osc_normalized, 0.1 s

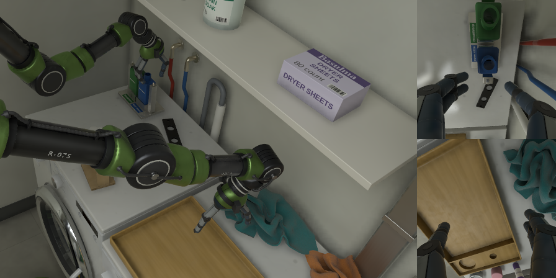R 661 -165 138, 0 0 -100, 100 0 0, 126, tips 0 -75 146, 12 74 147, -12 74 147. L 634 490 178, 5 -1 -100, 98 20 5, 63, tips 0 41 145, 12 -39 147, -12 -39 147. Base. Camera 233 -753 1086, 36 65 -67, 92 -35 15

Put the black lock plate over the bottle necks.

[-0.002, -0.001, 0.001, 0.000, 0.000, 0.000, -1.00, 0.000, 0.000, 0.000, 0.000, 0.000, 0.000, 0.000, 0.000, 0.000, 0.020, -0.094, 0.007, 0.005, -0.030, -0.040, -0.02, 0.000, 0.000, 0.000, 0.000, 0.000, 0.000, 0.000, 0.000, 0.000, 0.000, 0.000, 0.000]
